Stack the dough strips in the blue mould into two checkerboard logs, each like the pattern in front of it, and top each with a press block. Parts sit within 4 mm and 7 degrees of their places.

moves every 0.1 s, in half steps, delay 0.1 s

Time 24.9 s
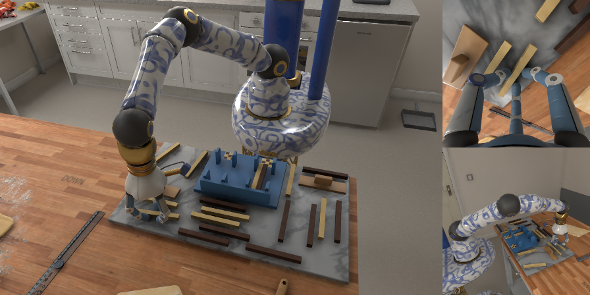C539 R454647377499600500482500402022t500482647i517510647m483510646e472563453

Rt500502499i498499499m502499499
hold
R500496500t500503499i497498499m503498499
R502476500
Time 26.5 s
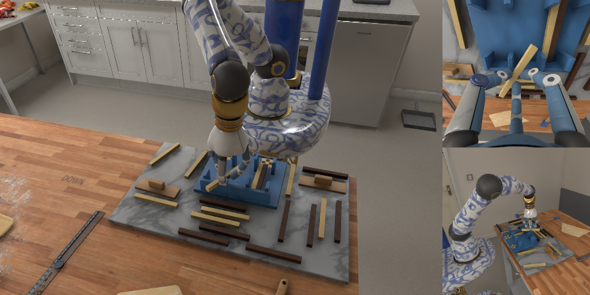C539 R501631392495600500572504431016t500484647i513508646m486508646e483543467

R608500537504436499500
R592500530504448499500
R567500522504466499500
R538500511501482498500
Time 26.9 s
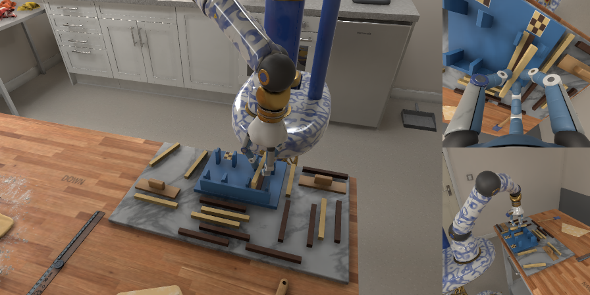C539 R523631399494600501594506466016t500484647i513508646m486508646e487541465

hold
hold
hold
R500508500
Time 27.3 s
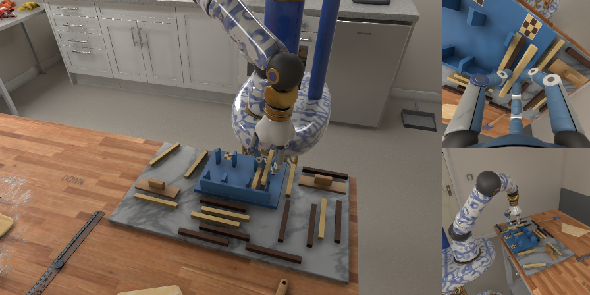C539 R526631400495600501595505471016t500484647i513508646m486508646e487541464

R500518500498502500500
R500526498
R500530500t500503499i501499501m500498500
R500534500
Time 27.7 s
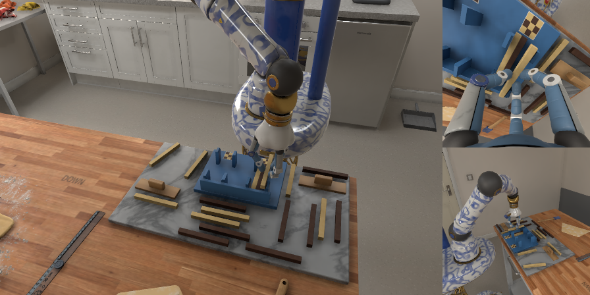C539 R526635400494600500595505470016t500484647i513508646m486508646e487541463

R498532500
R500524502
R500516502t500502499i500499499m500499500
Rt500501500i500499500
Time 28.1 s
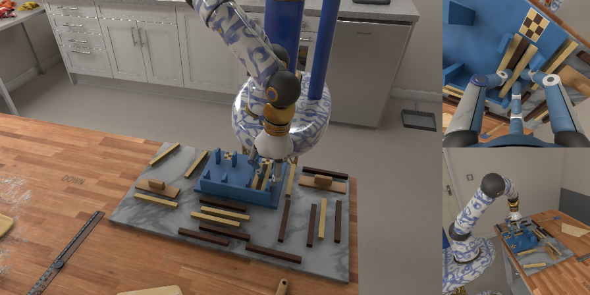C539 R526642400494600500595505470016t500484647i514508647m486508646e486543460

R500500498t500499500i501500500m499500500
R500498498t500498500i502501500m499501500
R502496500t500498500i502501500m498501500
Rt500498500i503502500m497501500
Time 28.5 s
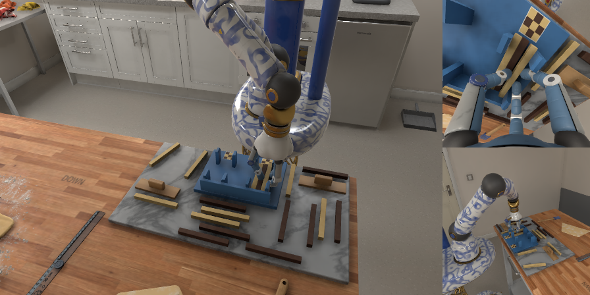C539 R526642400494600500595505470018t500482647i515509646m486509646e486544460

R500498500t500497500
Rm498501500
hold
R500496500
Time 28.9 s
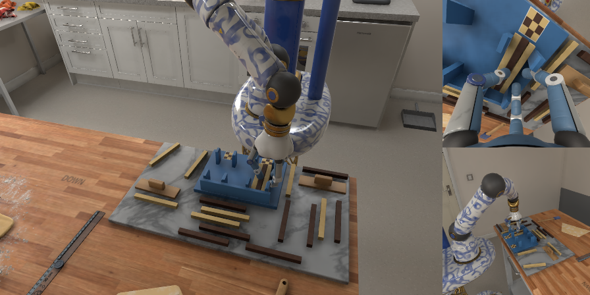C539 R526641400494600500595505470024t500479647i518511646m483510646e486544460

R501474498
R503448495t500498500i502501500m498501500
R504426484500500498500
R508418467
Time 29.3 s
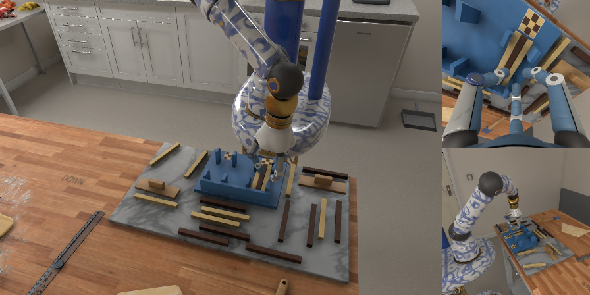C539 R526634399494600500595505470027t500478647i518511646m482511646e487542462

R514430443501500498500
R520454425501498498500
R524488414499498496500
R525516411
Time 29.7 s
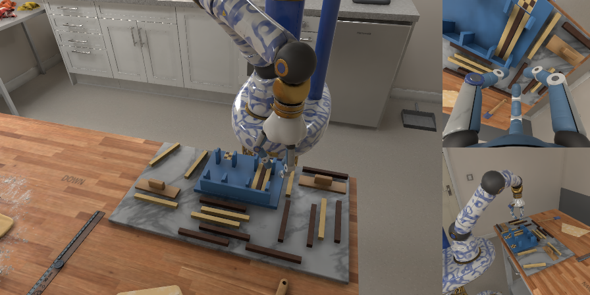C539 R529621386497600500595503470029t500477647i519512647m481511646e490542457

R522548424500500498500
R515570445498500499500
R507574469497500497500
R503564489
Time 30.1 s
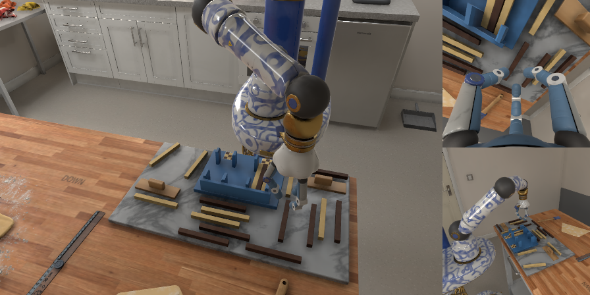C539 R533632372499600500595501470029t500477647i519512647m481511646e493551441

R501538498
hold
R500502500
hold
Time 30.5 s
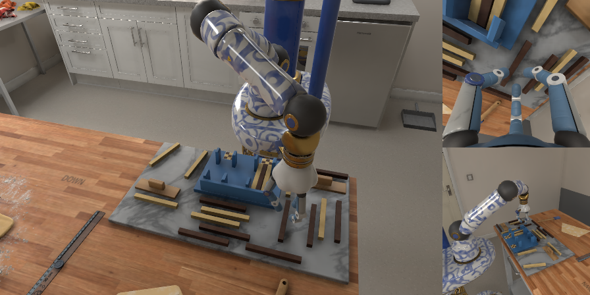C539 R534639371500600500595500470029t500477647i519512647m481511646e492555438

R500504500
R500516502
R499530502498502500500
R498534500
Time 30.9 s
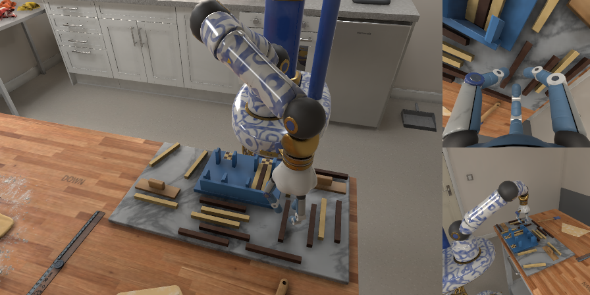C539 R534641371500600499595500470029t500477647i519512647m481511646e492556438

R500530500t500503500i498498500m502499500
R500522502t500506500i496497500m504498500
R500512502
R500504500t500505500i496498500m504498500
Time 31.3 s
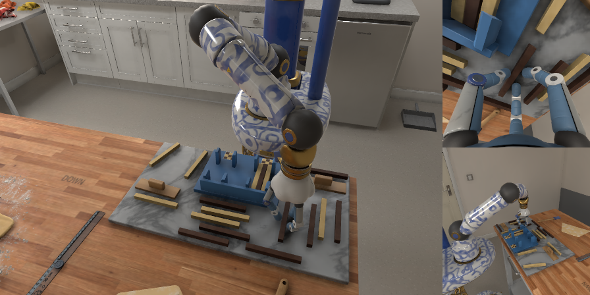C539 R534647371499600499595500469023t500481647i517510647m483510646e491558436

Rt500502500i499499500m501499500
R500500500t500502499i498499499m502499499
Rt500504499i497498499m503498499
R500496500
R500478500t500503499m502498499
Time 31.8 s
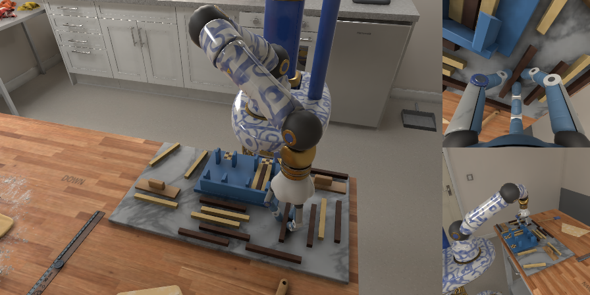C539 R534648371499600499595500469017t500484647i515509646m486509646e491558436

R500458502
R497442513500500502500
R491434531
R485444555503500503500
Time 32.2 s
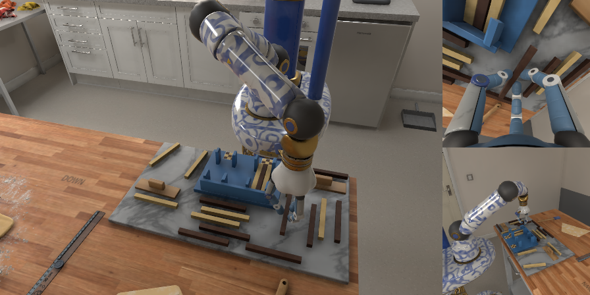C539 R533640372499600498595501469015t500484647i514508646m487509646e491555439

R480464575503500503500
R475482589503500503500
R474494593503500503500
R479500582503500503500i499498499m500498500
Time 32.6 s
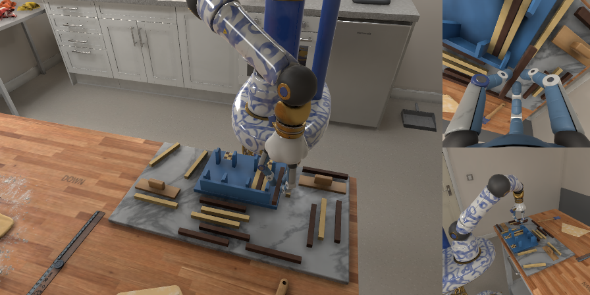C539 R529631387496600499595503470015t500484647i513508646m487509646e489545453

R484502560
R491502531502500501500
R497500511
hold
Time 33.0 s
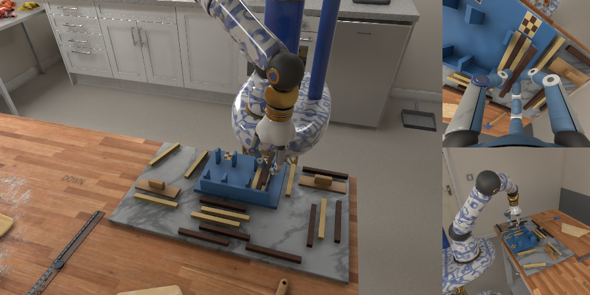C539 R526631400494600499595505470015t500484647i513508646m486508646e488540464

hold
R499508502500498500500
R499518502
R499522502
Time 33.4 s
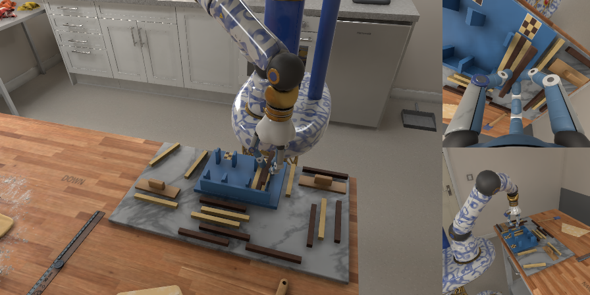C539 R526632400494600500595506470015t500484647i513508646m486508646e488540464

R500524500
R502530500
R502532500
R500526500
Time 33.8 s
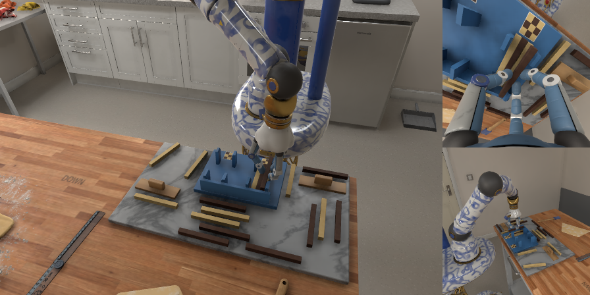C539 R526637400494600500595506471015t500484647i513508646m486508646e487542462

R500516500t500502499i499499499m501499499
Rt500501500i499500500m501500500
R502498500t500499500i501500500m499500500
Rt500499500i502501500m498501500
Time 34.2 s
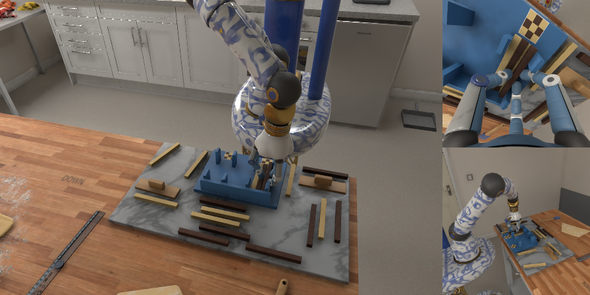C539 R526642400494600500595506471015t500484647i513508646m487508646e487543460

R502498500t500498500i503501500m497501500
R502500500t500498499i503502500m497502500
Rt500497499
hold
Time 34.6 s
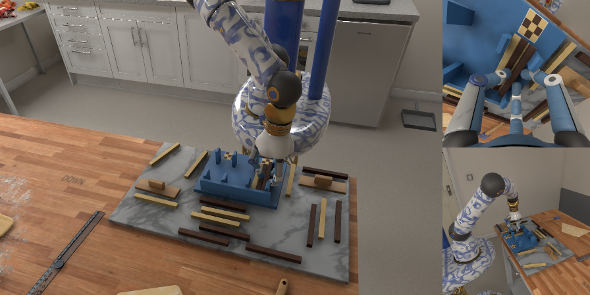C539 R526641400494600500595506471021t500481647i515510646m484509646e487543460

Rt500499500
R500496500t500499500i501500500m499500500
R502478500
R505462495500502500500t500498500i503501501m497501501
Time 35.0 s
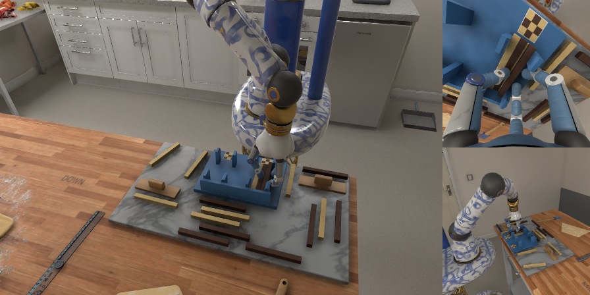C539 R526641400494600500595506471024t500479647i517510646m483510646e487543460

R522462482498512500500
R543474465498528499500
R561486447498548499500
R575496438497564497500
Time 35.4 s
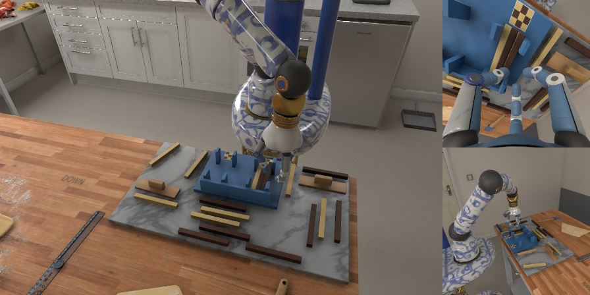C539 R531634396495600499592505461029t500477647i519511647m481511647e491541458

R582502434497570497500
R582504434497572497500
R582508432495574497500
R579514437495570495500e536546429
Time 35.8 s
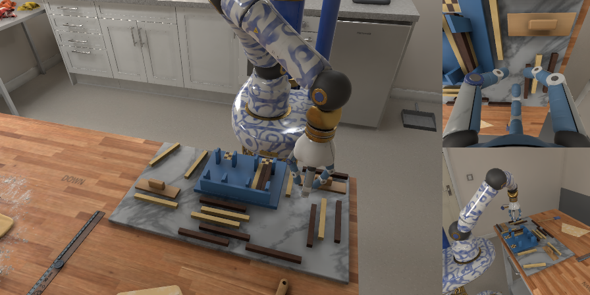C539 R548634383497600500562502422029t500477647i519511647m480511647e504543443

R564522451497556497500e494578425
R543526465497538497500e468596432
R520518481498520499500e473568459
R507506494498508499500
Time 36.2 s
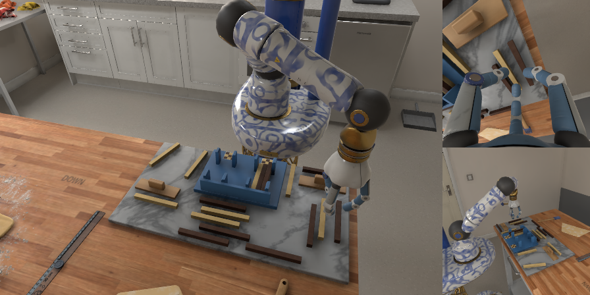C539 R562638372499600500525500403029t500477647i519511647m480511647e506557428

hold
hold
R498516499
R498532499e493522489
